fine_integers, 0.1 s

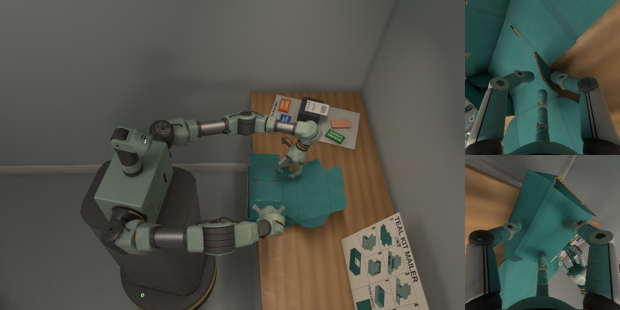R 514 81 958, -10 57 -82, -14 81 58, 78, tips 0 -46 147, 41 24 147, -40 23 146. L 567 323 928, -28 -32 -91, 8 93 -35, 32, tips 0 24 146, 21 -12 147, -21 -12 147. Base. Camera 509 -607 2356, -12 56 -82, 98 21 0
51364,8056,95804,2583,-29354,-9295,7758,0,-4644,14691,4098,2366,14671,-4038,2330,14641,56692,32298,92819,-1874,-28312,4949,3213,0,2400,14647,2123,-1196,14658,-2051,-1216,14683,0,0,0

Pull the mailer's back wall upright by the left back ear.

51363,8091,95752,2589,-29377,-9273,7711,0,-4647,14689,3998,2266,14671,-3986,2357,14652,56731,32572,92721,-1870,-28311,4952,2428,0,1900,14647,1722,-996,14659,-1551,-916,14683,4,1,3
